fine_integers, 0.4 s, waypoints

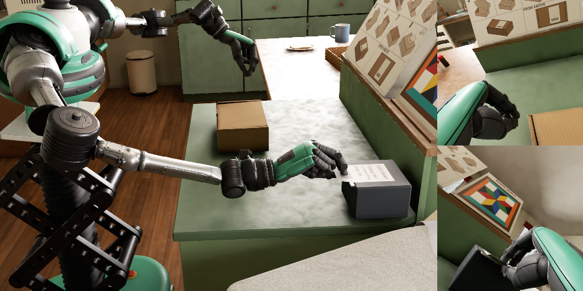R 713 -356 82, 88 4 -48, 48 2 88, 0, tips 15 41 123, 24 52 125, 5 53 125, -10 43 56, -22 42 51. L 526 163 151, 12 -35 -93, -95 -31 -1, 0, tips 15 -44 124, 23 -52 125, 6 -52 125, -10 -40 65, -21 -39 59. Base. Camera 536 -1267 567, -7 91 -42, 100 5 -5
71332,-35605,8223,15335,16118,9558,0,1507,4081,12330,2381,5236,12482,487,5258,12511,-1005,4336,5570,-2204,4173,5103,52556,16269,15095,23393,-16916,4612,0,1502,-4373,12405,2313,-5197,12520,605,-5170,12480,-994,-4018,6487,-2134,-3903,5874,0,0,0

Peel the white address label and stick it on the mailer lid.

70952,-35706,8570,15379,16160,9524,0,1697,5630,11682,2149,4459,12155,492,4276,12016,-1016,4363,5544,-2148,4134,5104,52569,16244,15091,23395,-16917,4608,57,1493,-4671,12274,2313,-4997,12420,605,-4970,12380,-990,-4011,6062,-2001,-3907,5425,6,-5,-1
